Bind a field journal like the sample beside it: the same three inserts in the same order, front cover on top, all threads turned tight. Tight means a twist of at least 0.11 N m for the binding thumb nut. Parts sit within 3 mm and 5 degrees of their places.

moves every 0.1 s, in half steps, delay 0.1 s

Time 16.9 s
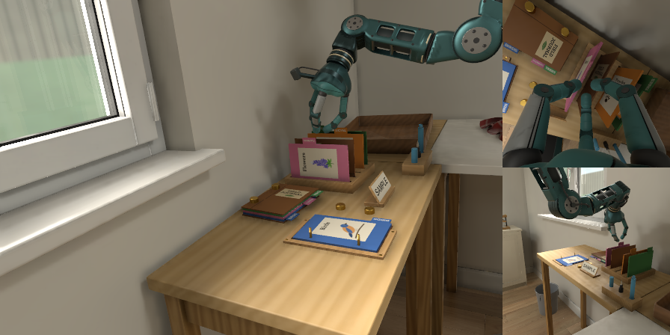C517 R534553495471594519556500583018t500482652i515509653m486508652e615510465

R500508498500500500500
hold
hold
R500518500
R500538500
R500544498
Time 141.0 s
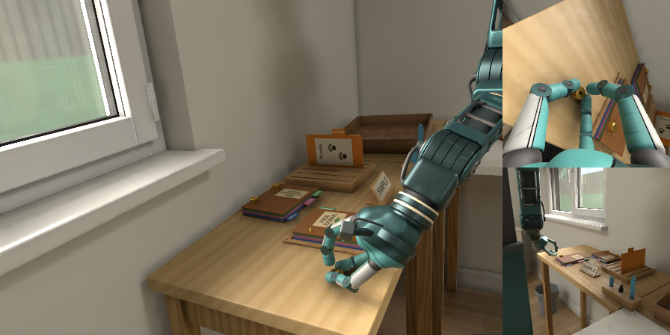C517 R518588390441566545526463589016t500480652i509505648m484509651e605524420

R493494503479500472500m505497498
R494498501479500472500t500504498
R493498503479500472500i502501500m505497498
R495500503479500472500m504498498
R495500503477500471500m505497498
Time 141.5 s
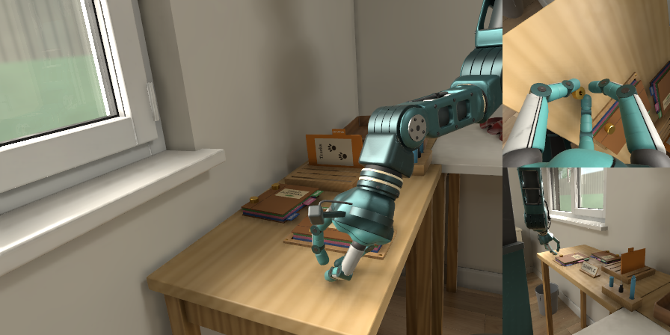C517 R517588390461587530518475595018t500480652i512507649m483510652e600524423

R497502504479500472500t500505498i499499500m507496497
R495502505479500472500t500507498i497498499m509495496
R495502505479500472500t500507497i496498498m509495495
R493500503479500472500t500508497i496498498m509495495
R495502503479500472500t500507497i499499499m508496496
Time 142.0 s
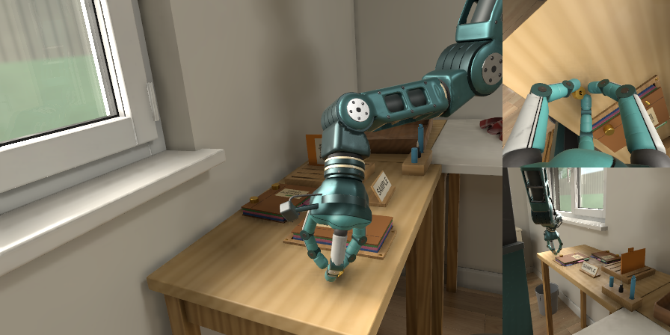C517 R517589390485598511513491599016t500480652i510506648m484509651e590520424

R495502503480500474500i501500501m507496497
R497504504487500483500t500506498
R500506502i502501502m506497498
R500506500t500505498i502501501
R498504500i502501501m505497498
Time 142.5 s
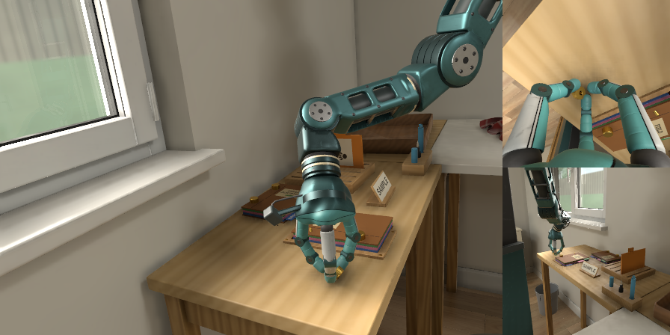C517 R516590391500600500512500599017t500481652i510506649m483510652e580515425

R498504502t500503499i503502501m504498498
R497504504i503502501m504498499
R495504503t500502499m503498499
R495504503
R497504504t500503499m504498498
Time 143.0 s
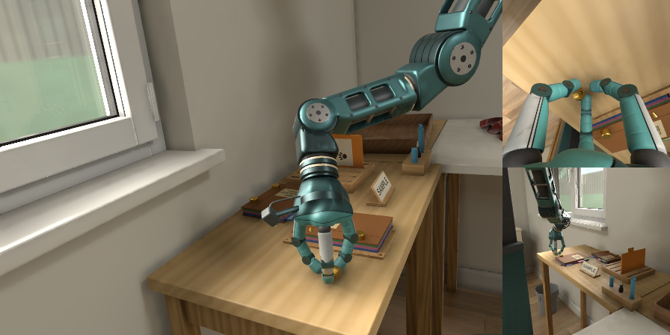C517 R515591391500600500512500599020t500480652i513508650m483510652e579515425

R495504503t500502499
Rt500501500m501499500
R497504504t500499500m499500500
Ri501501500m498501500
Rt500498500i502501500m498501500
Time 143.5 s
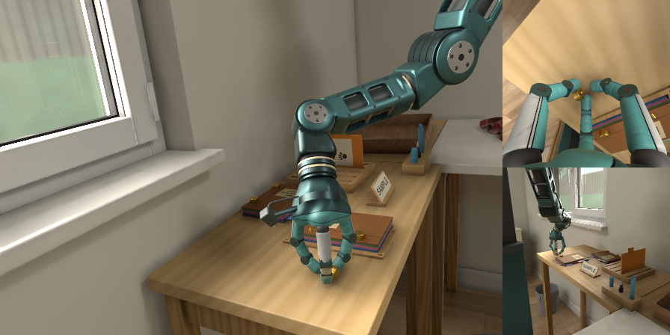C517 R515591392500600499512501599021t500479652i514508650m483510652e578514426

Rt500497500i503502500m497502500
Rt500495500i504502500m496502500
Rt500494501m495503501
Rm495503501
Rt500495501
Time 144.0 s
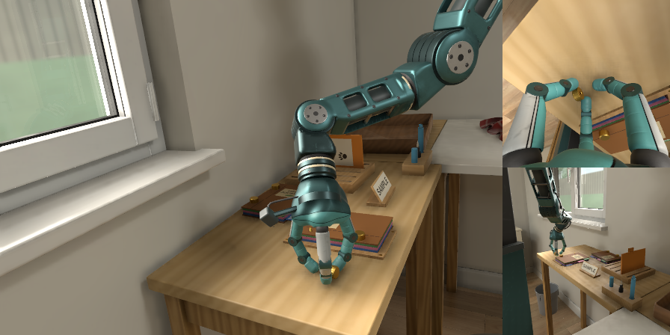C517 R515591392500600500512500599028t500476651i518510650m480512651e578514426

Rm496502501
Rt500496501
Rm497502502
Rt500500501i501501501m501500500
Rt500504499i497498499m505497498
Rt500506499i496498499m507496498
R502502498t500499501i504503502m498501501
R504498499504500503500
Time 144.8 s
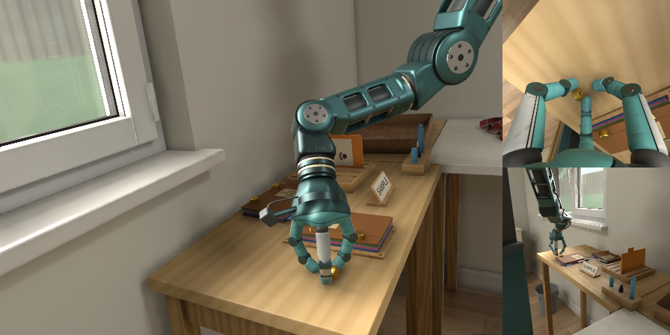C517 R515591392500600500512500599024t500477651i516509650m482510650e578514426

R506498499507500507500t500495502m495503502
Rt500496501
R502500498t500497501
Rt500497501
hold
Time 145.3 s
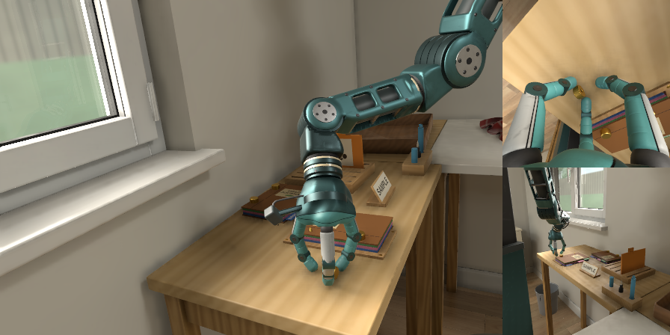C517 R516590392497600502513498599035t500474653i522513653m477513652e581516425

hold
R498500500497500495500
R496498499496500497500
R498498498508500510500
R503498496518500524500t500501499
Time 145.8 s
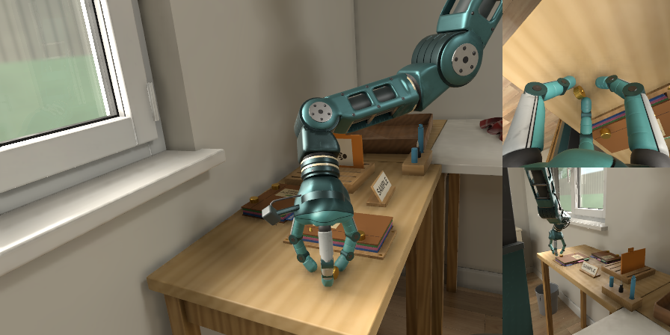C517 R515590392498600501513499599037t500472653i522513653m477513652e580515425

R507496495523500529500t500502499
R509498498523500531500
R507498497523500531500
R505498497523500531500
R505500497523500529500
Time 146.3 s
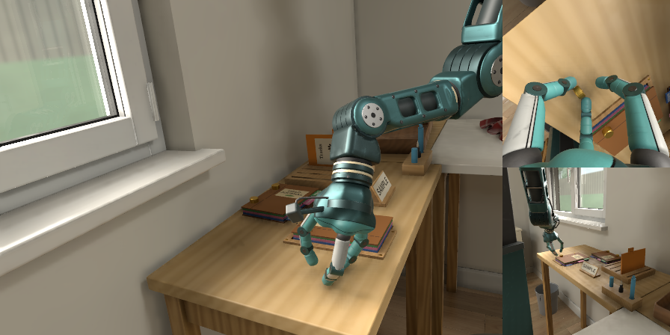C517 R516589391472594521515482597036t500474652i522513653m477513652e593521424

R505500495523500529500
R507500495521500528500
R507500497521500530500
R505500497523500531500
R505502497523500529500
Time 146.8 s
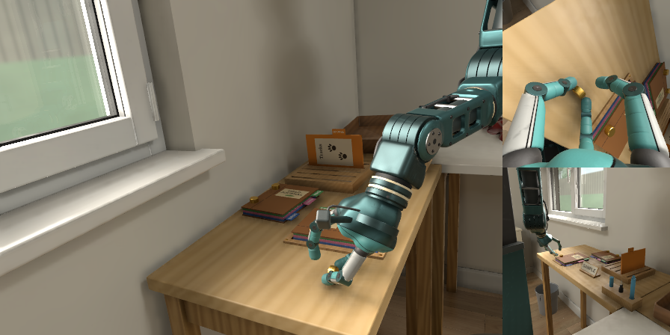C517 R516588391449576539522468592035t500474652i522513653m477513652e602524422

R505502495523500529500
R505502495520500526500t500503500i497498500m503498500
R503502496511500516500t500503499i495497498m505497498
Rt500509497i488493495m512493495
R500502500t500516493i479488489m520488489
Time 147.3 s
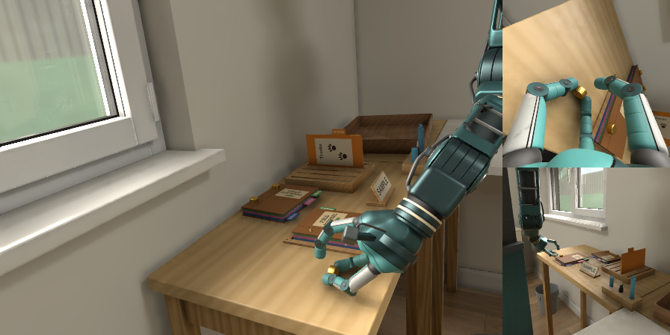C517 R517588390435557550530459586029t500477652i519511652m481511651e604524419

R502502500t500497502i500500502m499500502
Rt500502500i501501501m502499500
Rt500511495i496498498m512493494
Rt500518491i484491489m520488487
Rt500514493i487493492m517490490
